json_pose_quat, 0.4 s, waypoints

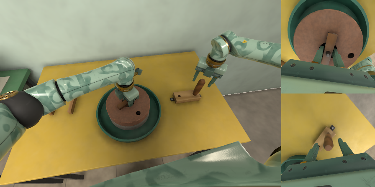R 444 -422 914, 0 0 -100, -71 -71 0, 64. L 443 -45 886, 1 0 -100, -91 -41 -1, 31. Base. Head -15 55. Camera 122 -19 1405, 55 -15 -82, -26 -97 0
{"right": {"position": [0.444, -0.422, 0.914], "rotation": [0.002, -0.924, 0.383, 0.002], "gripper": 0.064}, "left": {"position": [0.443, -0.045, 0.886], "rotation": [0.003, -0.840, 0.542, -0.003], "gripper": 0.031}, "base": [0.000, 0.000, 0.000], "head": [-0.264, 0.959]}

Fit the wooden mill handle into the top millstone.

{"right": {"position": [0.445, -0.423, 0.893], "rotation": [0.002, -0.924, 0.383, 0.001]}, "left": {"position": [0.444, -0.044, 0.886]}}
